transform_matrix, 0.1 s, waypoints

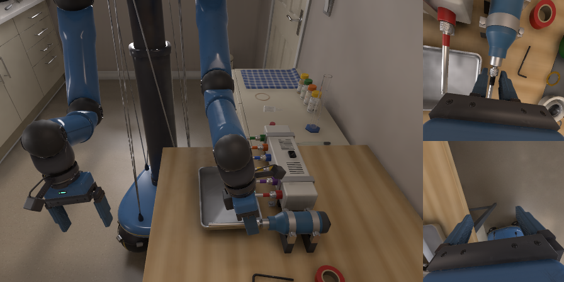R 653 -212 955, 21 13 -97, -21 -96 -18, 94. L 730 171 934, 13 24 -96, 98 -20 9, 27. Camera 1108 -27 1520, -76 19 -62, 23 97 1
right matrix: 0.954 -0.208 0.214 0.653 -0.239 -0.962 0.131 -0.212 0.178 -0.176 -0.968 0.955; gripper: 0.094
left matrix: 0.168 0.977 0.134 0.730 0.951 -0.196 0.237 0.171 0.258 0.087 -0.962 0.934; gripper: 0.027

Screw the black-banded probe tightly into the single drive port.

right matrix: 0.954 -0.208 0.215 0.653 -0.239 -0.962 0.131 -0.212 0.179 -0.176 -0.968 0.955
left matrix: 0.102 0.920 0.379 0.729 0.964 -0.186 0.191 0.172 0.246 0.345 -0.906 0.934
